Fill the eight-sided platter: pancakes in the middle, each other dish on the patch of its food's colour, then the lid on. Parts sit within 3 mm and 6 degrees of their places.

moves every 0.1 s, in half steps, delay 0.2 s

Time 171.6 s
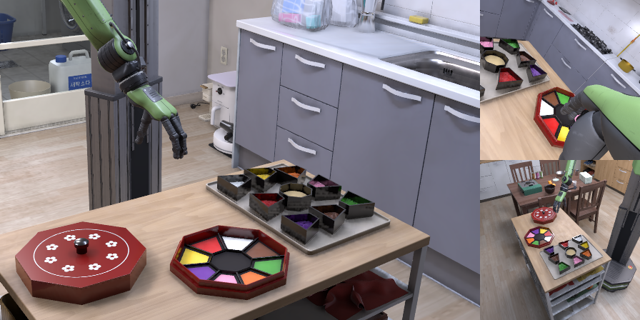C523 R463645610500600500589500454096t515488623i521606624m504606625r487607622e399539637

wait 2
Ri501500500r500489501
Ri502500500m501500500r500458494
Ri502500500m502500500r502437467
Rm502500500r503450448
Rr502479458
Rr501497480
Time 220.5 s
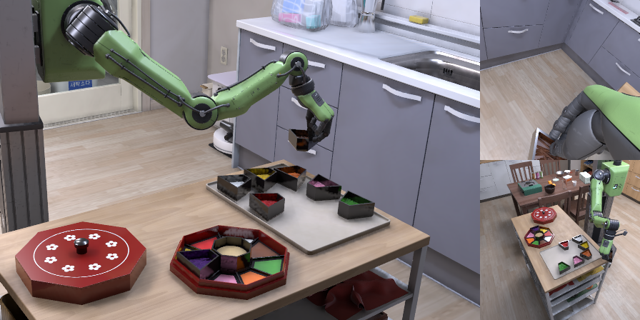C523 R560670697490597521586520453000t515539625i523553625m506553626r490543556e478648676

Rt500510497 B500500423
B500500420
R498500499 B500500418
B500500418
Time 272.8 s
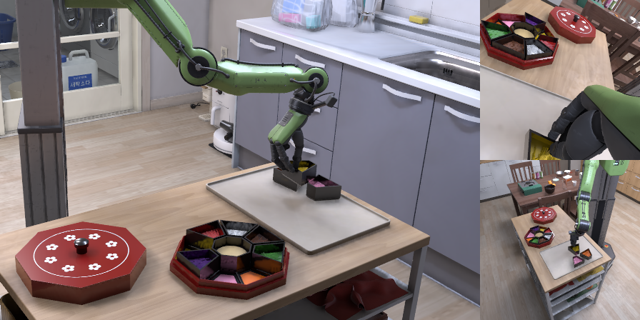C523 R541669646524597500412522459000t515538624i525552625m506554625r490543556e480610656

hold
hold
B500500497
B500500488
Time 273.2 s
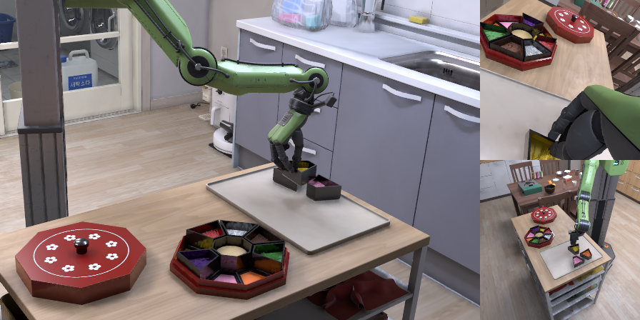C523 R541669646524597500411522459000t515538624i525552625m506554625r490543556e480610656

B500500474
R498500499 B500500460
R499500497 B500500448
R499500497 B500500438
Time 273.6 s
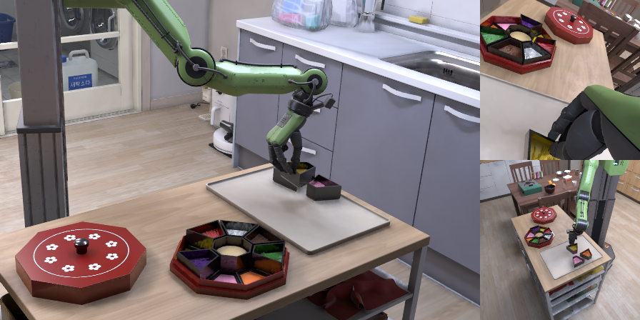C523 R538669640524597499410522463000t515538624i525552625m506554625r490543556e477610650

B500500430
R500498500 B500500425
B500500421
B500500421
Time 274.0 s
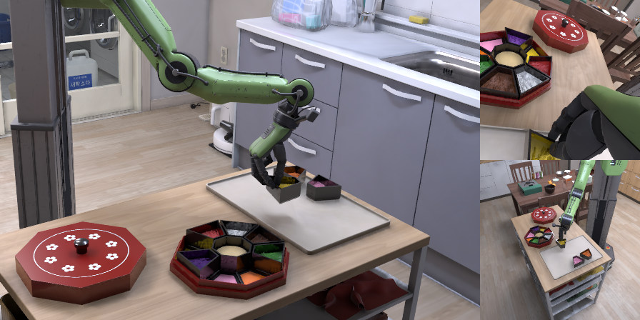C523 R524669615523597495404522480000t515538624i525552625m506554625r490543556e465610636

B500500422
B500500427
B500500434
B500500443
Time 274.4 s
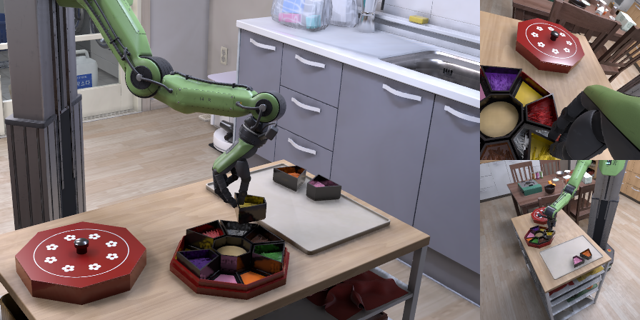C523 R504669592522597490402522499000t515538624i525552625m506554625r490543556e453610626

B500500454
R501500503 B500500467
B500500481
hold
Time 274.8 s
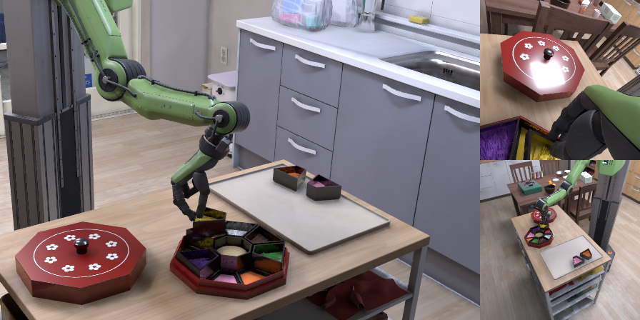C523 R482669575520597486404522517000t515538624i525552625m506554625r490543556e437610617

R501498503
hold
hold
hold
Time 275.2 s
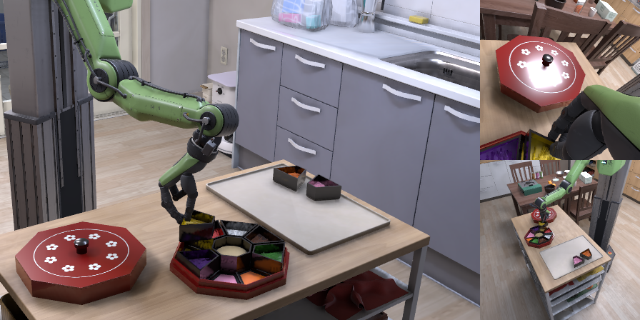C523 R480669573520597486404522519000t515538624i525552625m506554625r490543556e436610617

R497504497501502503500
R495508496502504505500
R496516494503504503500
R497524497503502503500
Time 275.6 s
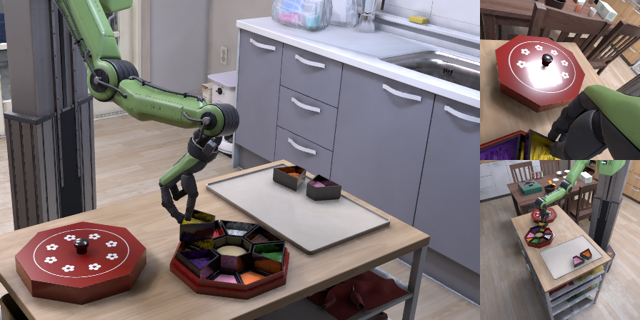C523 R479670573518597486404521520000t515538624i525552625m506554625r490543556e437610616

R496532499
R498538499501500498500
R500534500501500498500
R502526501501500498500
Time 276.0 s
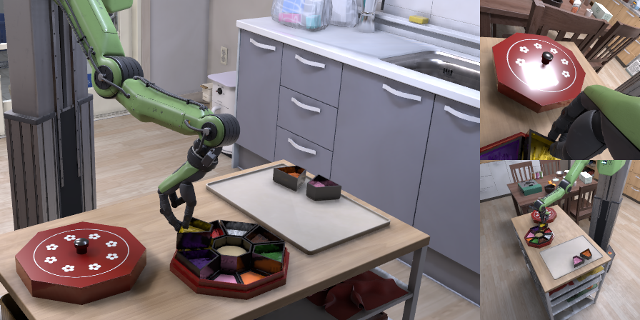C523 R478675572516598488404519522000t515538624i525552625m506554625r490543556e439608616

R502520501
R500516500
R500512500
R500510500501500498500
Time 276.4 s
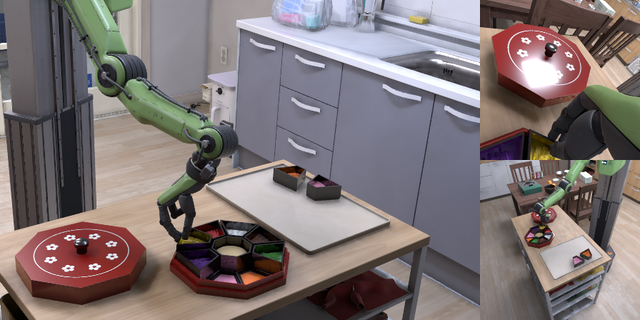C523 R478681572517598489404519522000t515538624i525552625m506554625r490543556e441607616

R500510500
R500508500
R500504500
hold
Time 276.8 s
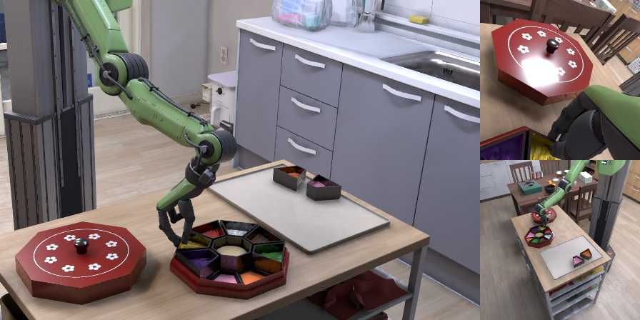C523 R478683572518598489405520522000t515538624i525552625m506554625r490543556e442606615

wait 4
R500502500
hold
hold
Rt501507498i498496499m500497499
Rt500502500i499499500m500499500
Rt500499500i500501500m500501500
Rt500498500i501503500m500502500
R500502500t500497499i501505500m500504499
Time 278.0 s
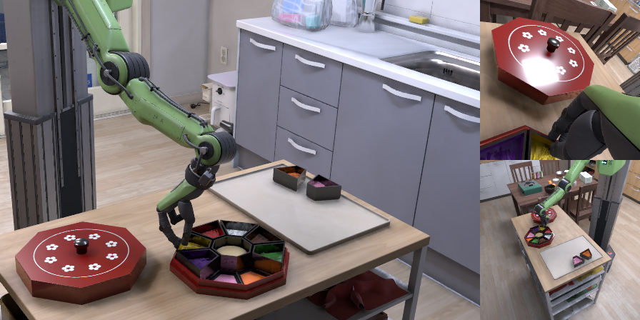C523 R478683572518598489405520522001t515537624i524552626m507554625r490543556e442606615

Rt500496500m500505500
Rt500494500i500508500m500508501r500498504
Rt500497500m500508501r500497506
Ri499505499m500504500r500498508
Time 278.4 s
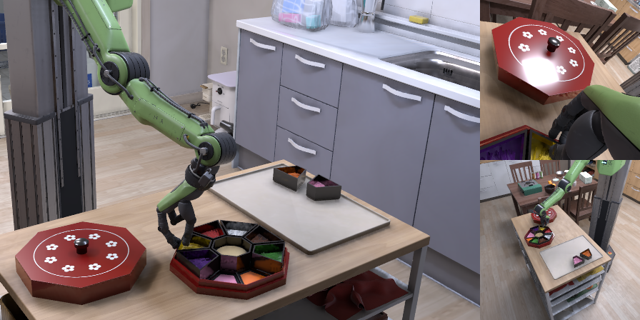C523 R478684572518598489405520522009t515534624i525557626m507558624r490543556e442606615

Ri499502500m499500500
Rm500499500r500500504
hold
hold
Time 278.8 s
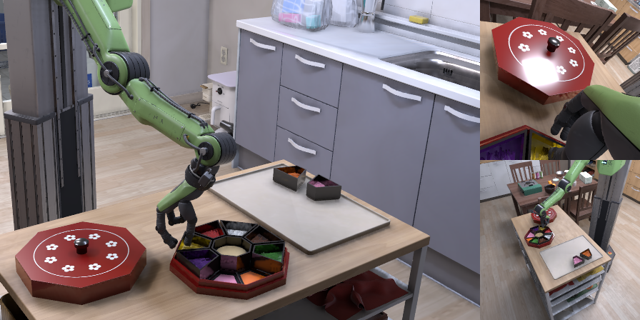C523 R478684572518598489405520522017t515531624i524563625m506563625r490540564e442606615

R500490500t500500501
R500480500499500502500
R500470500
R503466503499498502500
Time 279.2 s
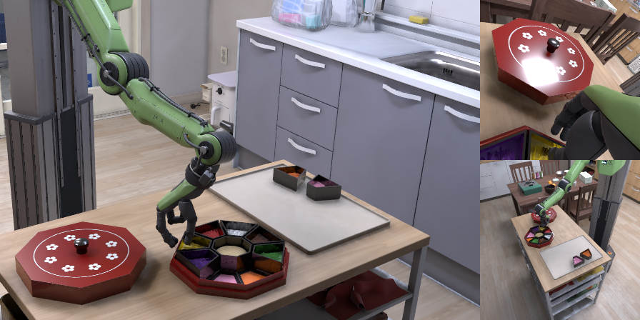C523 R478682572518598489405520522017t515531625i524563626m507563625r490540566e441606615

R515468517503490499500
R527478534509480495500
R548488558515466489500
R563494574520456487500
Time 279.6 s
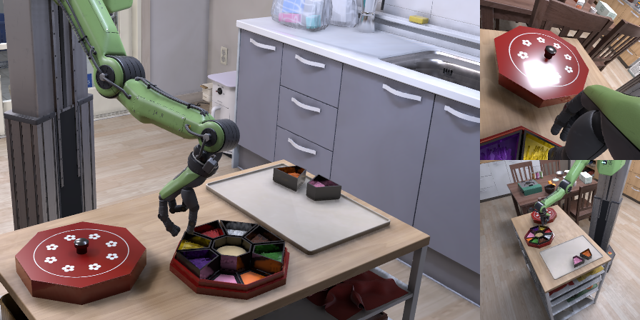C523 R481676575519598492403520516017t515531625i524563626m507563625r490540566e439609617

R568496583521452485500
R564496579517456483500
R547498560514466486500
R531498540508476490500
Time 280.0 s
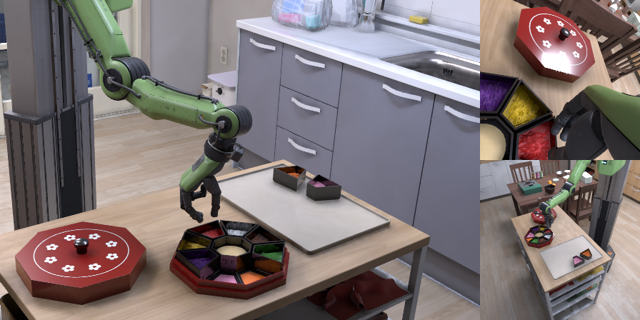C523 R494674592529595513405530489017t515531625i524563626m507563625r490540566e442612626

R516498519504488495500
R507500509
hold
hold
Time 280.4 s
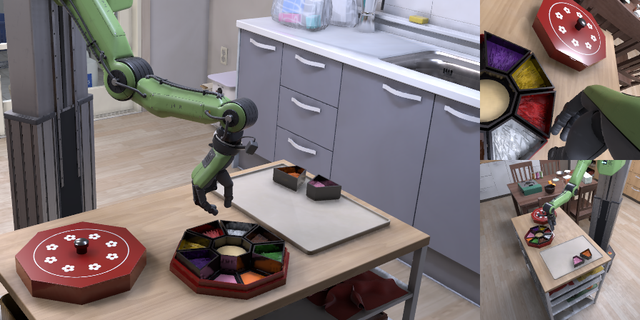C523 R498674597531593521409535480017t515531625i524563626m507563625r490540566e443612628

hold
B500500507
B500500520
B500500536
R503500503500500500500 B500500549
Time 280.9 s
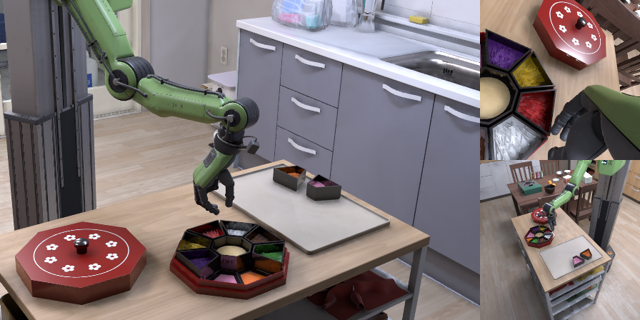C523 R501674600531593521409535478017t515531625i524563626m507563625r490540566e445612629

B500500560
B500500569
B500500575
R500500500 B500500578
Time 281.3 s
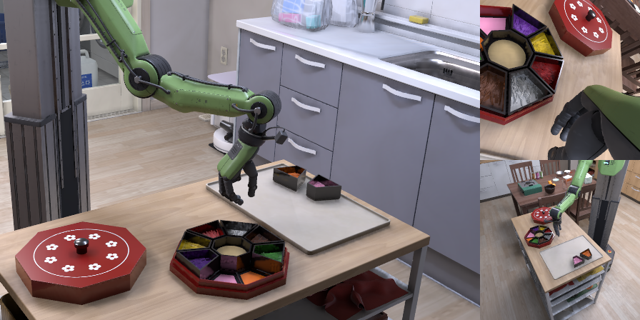C523 R517674618527593526414535464017t515531625i524563626m507563625r490540566e456612638

B500500577
B500500575
B500500568
B500500559
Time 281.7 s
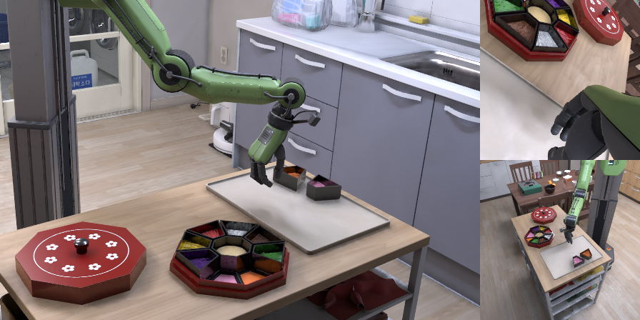C523 R533674646521593532424535446017t515531625i524563626m507563625r490540566e469612652

B500500549
B500500535
R499500497 B500500521
hold
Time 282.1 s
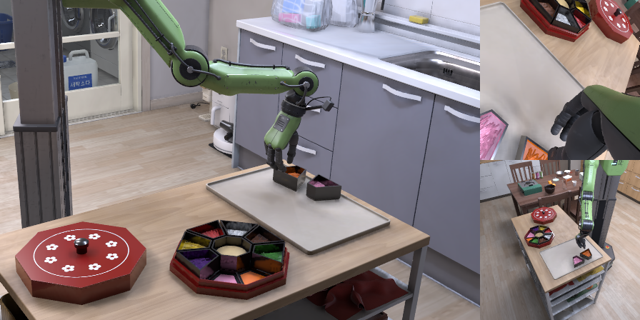C523 R539674666516593534433535435017t515531625i524563626m507563625r490540566e476612663

hold
hold
hold
hold
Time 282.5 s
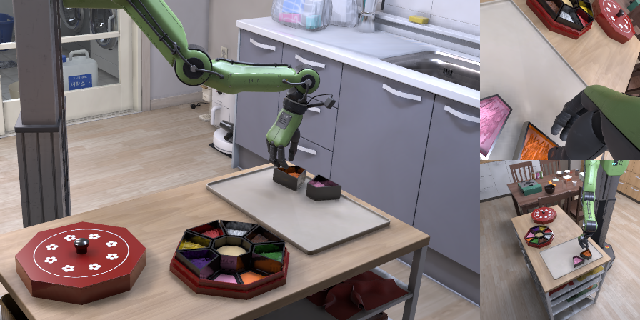C523 R540674668515593534434535434017t515531625i524563626m507563625r490540566e476612664

R499510497
R498522495500502500500
R498534493
R500536496
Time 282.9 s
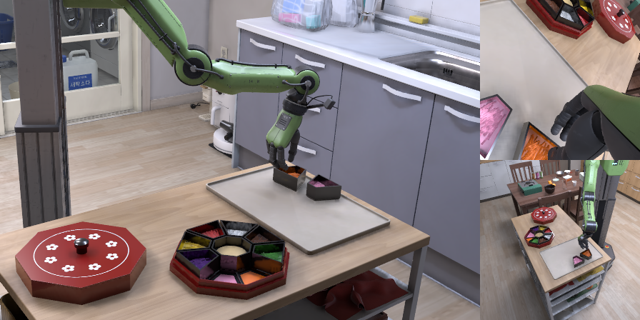C523 R540676667515593534433535434017t515531625i524563626m507563625r490540566e476612664

R500530500
R500522500
R500512500
hold
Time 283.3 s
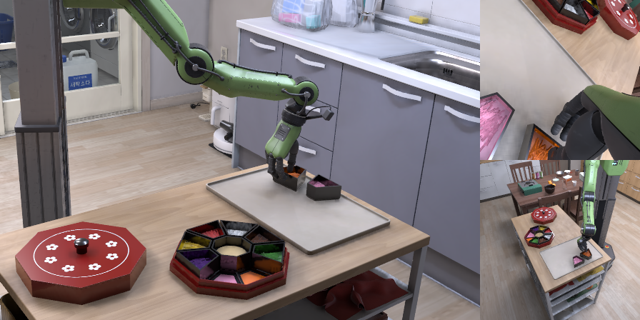C523 R540683667515593534433535435017t515531625i524563626m507563625r490540566e478611664

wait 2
Rt500506500i500494500m500495500
hold
Rt500506499i500494499m500495500
Rt500506499i500494499m500495500
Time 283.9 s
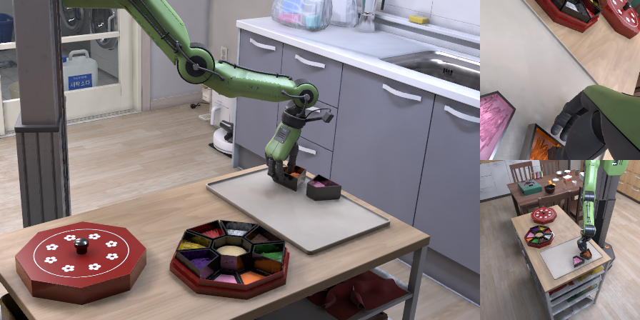C523 R540683667516593534433535435011t515534625i524560626m507560625r490540566e478611664

Rt500505500i500495500m500495500
Rt500499500i500501500m500495500
Rt500502499i499499499m500499499
Rt501507498i499497499m499498499r500500499
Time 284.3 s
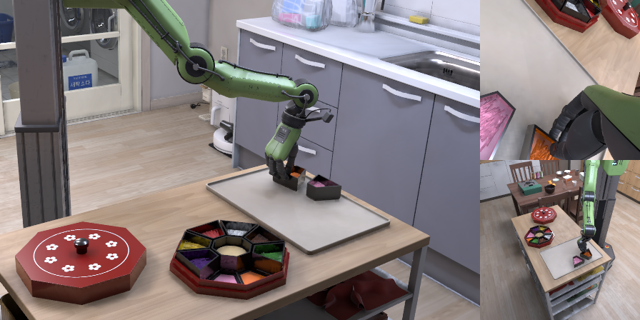C523 R540683667516593534433535435002t515538625i524555626m507555626r490540566e478611664

Rt501512496i499495499m499497498r500500497
hold
Ri499495498m500496498r500500497
Rr500500497
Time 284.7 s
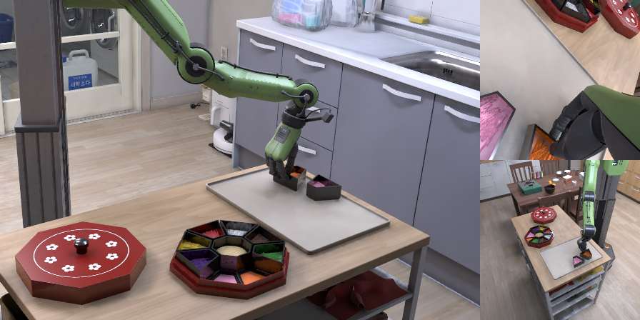C523 R540683667516593534433535435000t515540624i524555626m506555625r490540564e478611664

Rt501508497i499495498m500495498
Rr500500497
hold
Rr500501497
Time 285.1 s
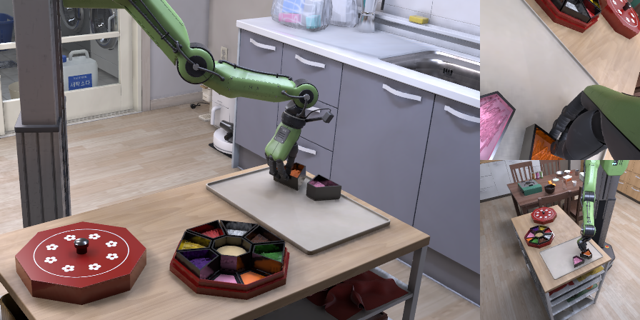C523 R540683667516593534433535435000t515540624i524554625m506554625r490540560e478611664

hold
R501498503
Rr500501499
hold
